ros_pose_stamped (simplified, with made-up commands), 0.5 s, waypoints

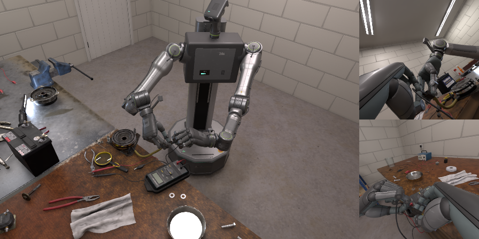R 748 -316 985, 14 65 -75, 97 -25 -3, 10, tips 15 42 148, 28 70 149, 11 71 150, -12 52 66, -26 50 60. L 765 -291 998, 11 -88 -45, -1 46 -89, 0, tips 21 -45 127, 23 -64 130, 8 -54 75, -12 -51 67, -26 -50 61. Camera 1544 -342 1843, -74 7 -66, 6 100 4
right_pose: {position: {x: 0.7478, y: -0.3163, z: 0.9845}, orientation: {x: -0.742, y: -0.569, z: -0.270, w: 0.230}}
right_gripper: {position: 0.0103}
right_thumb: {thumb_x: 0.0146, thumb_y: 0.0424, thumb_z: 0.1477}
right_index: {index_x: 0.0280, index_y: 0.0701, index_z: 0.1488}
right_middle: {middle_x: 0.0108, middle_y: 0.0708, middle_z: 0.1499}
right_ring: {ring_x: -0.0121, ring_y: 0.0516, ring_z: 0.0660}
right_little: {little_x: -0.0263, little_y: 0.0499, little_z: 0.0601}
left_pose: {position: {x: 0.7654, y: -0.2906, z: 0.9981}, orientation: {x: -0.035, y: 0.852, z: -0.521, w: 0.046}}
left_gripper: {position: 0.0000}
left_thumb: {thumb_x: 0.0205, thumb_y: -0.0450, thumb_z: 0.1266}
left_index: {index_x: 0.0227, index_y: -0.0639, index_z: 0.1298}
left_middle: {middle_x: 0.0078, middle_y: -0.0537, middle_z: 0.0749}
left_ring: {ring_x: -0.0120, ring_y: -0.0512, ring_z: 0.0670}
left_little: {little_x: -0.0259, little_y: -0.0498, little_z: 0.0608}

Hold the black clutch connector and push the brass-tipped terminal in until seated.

right_pose: {position: {x: 0.7480, y: -0.3100, z: 0.9901}, orientation: {x: -0.736, y: -0.573, z: -0.276, w: 0.231}}
right_gripper: {position: 0.0000}
right_thumb: {thumb_x: 0.0229, thumb_y: 0.0803, thumb_z: 0.1307}
right_index: {index_x: 0.0249, index_y: 0.0530, index_z: 0.1417}
right_middle: {middle_x: 0.0065, middle_y: 0.0507, middle_z: 0.1398}
right_ring: {ring_x: -0.0123, ring_y: 0.0519, ring_z: 0.0655}
right_little: {little_x: -0.0258, little_y: 0.0498, little_z: 0.0602}
left_pose: {position: {x: 0.7617, y: -0.2979, z: 0.9933}, orientation: {x: -0.035, y: 0.852, z: -0.521, w: 0.044}}
left_gripper: {position: 0.0001}
left_thumb: {thumb_x: 0.0236, thumb_y: -0.0660, thumb_z: 0.1157}
left_index: {index_x: 0.0265, index_y: -0.0438, index_z: 0.1164}
left_middle: {middle_x: 0.0078, middle_y: -0.0529, middle_z: 0.0747}
left_ring: {ring_x: -0.0121, ring_y: -0.0514, ring_z: 0.0667}
left_little: {little_x: -0.0258, little_y: -0.0498, little_z: 0.0600}
